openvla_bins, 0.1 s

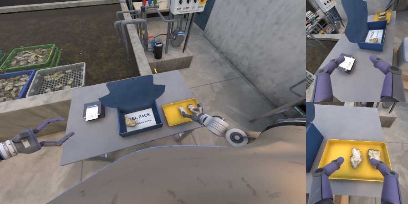R 241 61 688, -20 -21 96, 96 -23 15, 66, tips 0 -42 146, 0 41 147. L -403 116 479, 55 -28 79, 60 78 -14, 64, tips 0 41 146, 0 -39 147. Base. Camera 721, 0 -53 -85

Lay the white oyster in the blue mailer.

128 128 130 127 128 128 134 128 128 128 128 128 128 128 128 128 128 128 128 130 128 128 128 128 128 128 128 128 128
